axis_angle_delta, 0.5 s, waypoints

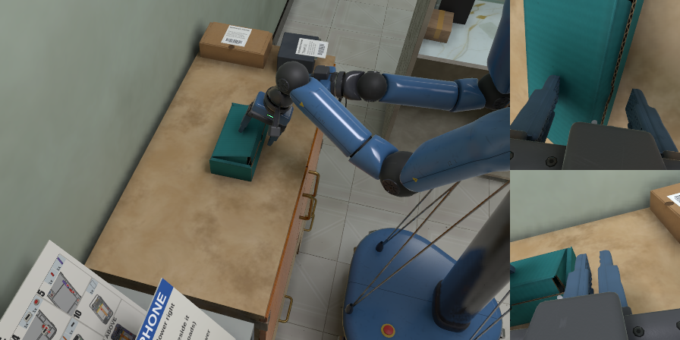R 552 -156 127, 98 -3 -20, -4 -100 -5, 12. L 594 0 77, 36 0 -93, -93 -1 -36, 73. Base. Camera 379 818 1040, 16 -58 -80, -96 -27 1

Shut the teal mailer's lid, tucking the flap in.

right position: 0.1 0.0 -0.1; rotation: -0.47 0.88 -0.05 0.1
left position: -0.6 0.0 -0.8; rotation: 0.00 1.00 0.01 8.6; gripper: 7.2
base: 0.0 0.0 0.0
